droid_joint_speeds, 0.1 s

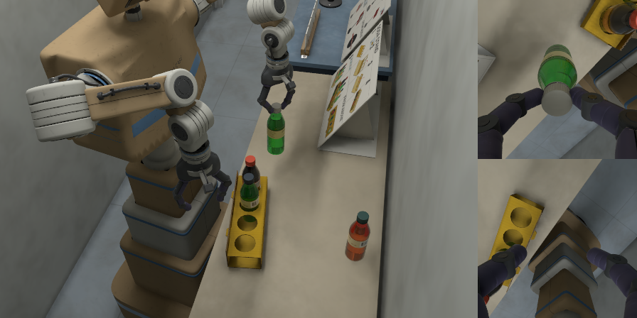R joints 142 38 -127 123 -68 31 -54, 329 -287 1094, 0 0 -100, -74 -67 0, 58, tips 0 -38 146, 0 37 147. L joints 126 12 -114 111 -63 26 -122, 345 130 1049, 0 0 -100, -63 -78 0, 21, tips 0 19 145, 0 -19 146. Torso joints 547. Base. Camera 711 -855 1916, -32 62 -72, 91 41 -5

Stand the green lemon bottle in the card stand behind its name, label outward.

[-0.02, 0.00, -0.02, -0.03, 0.00, 0.00, -0.04, 0.54, 0.000, 0.000, 0.000, 0.000, 0.000, 0.000, -0.01, -0.02, -0.01, -0.04, 0.00, 0.01, -0.02, 0.95, 0.000, 0.000, 0.000, 0.000, 0.000, 0.000, 0.000, 0.024, -0.024, -0.14]
